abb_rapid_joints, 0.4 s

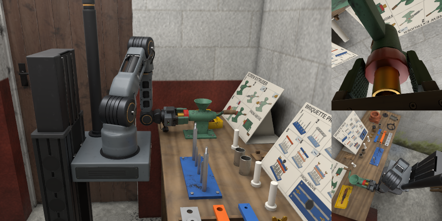R joints -70 41 137 -112 89 14, 345 274 904, 100 4 1, -4 96 28, 59. Torso joints 459. Base. Camera 213 -995 1366, 3 95 -32, 100 -3 1
MoveAbsJ [-69.9,40.6,136.6,-112.3,89.3,14.0], vmax, fine, tool0;
g_MoveTo 59.2;
Set_torso [459.2];
Set_base [0.0,0.0,0.0];

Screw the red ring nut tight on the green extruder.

MoveAbsJ [-69.7,40.5,137.0,-112.8,89.7,56.5], vmax, fine, tool0;
g_MoveTo 49.2;
